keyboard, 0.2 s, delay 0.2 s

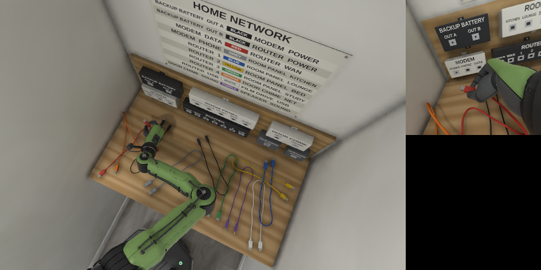R -256 1180 434, -44 65 62, 72 -15 68, 3, tips 16 34 124, 16 59 125, 6 45 63, -10 43 55. Base. Camera 2063, -1 95 31, 100 1 0

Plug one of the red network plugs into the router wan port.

> d41 f3 s1 e13 j2 x3 thumb 1 5 -3 index 1 -6 -4
